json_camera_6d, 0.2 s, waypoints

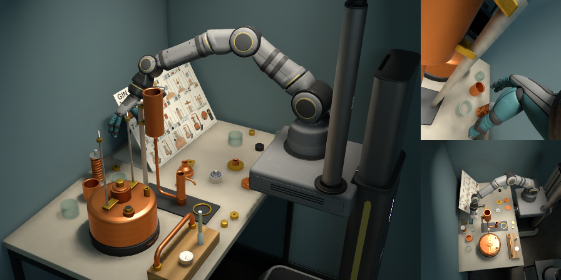R -263 -32 1742, 1 85 52, -82 30 -49, 81, tips 12 -9 104, 18 88 105, 4 88 105. Base. Camera 1841, 0 -85 -53
{"arm": {"position": [-0.263, -0.032, 1.742], "rotation": [0.575, 0.425, -0.699, -0.818, 0.305, -0.487], "gripper": 0.081, "thumb": [0.012, -0.009, 0.104], "index": [0.018, 0.088, 0.105], "middle": [0.004, 0.088, 0.105]}, "base": [0.000, 0.000, 0.000]}

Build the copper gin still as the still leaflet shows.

{"arm": {"position": [-0.289, 0.029, 1.768], "rotation": [0.582, 0.427, -0.692, -0.813, 0.303, -0.497], "gripper": 0.081, "thumb": [0.013, -0.009, 0.104], "index": [0.018, 0.088, 0.105], "middle": [0.004, 0.088, 0.105]}, "base": [0.000, 0.000, 0.000]}
